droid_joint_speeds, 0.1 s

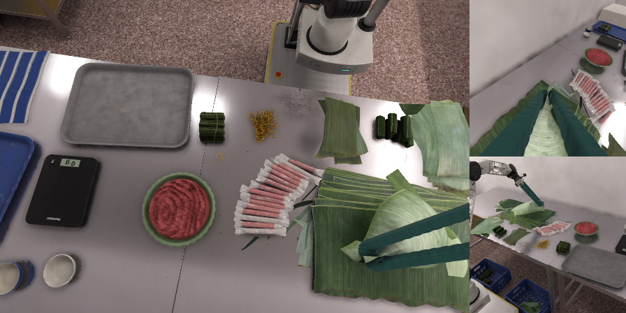R joints -14 29 84 142 -59 86, 1049 27 136, 34 -46 -82, -81 -59 0, 2. Torso joints 165. Camera 1057 -339 789, -31 -2 -95, -15 99 2

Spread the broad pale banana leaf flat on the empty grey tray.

[0.00, 0.00, 0.00, 0.00, 0.00, 0.00, 1.00, 0.000]
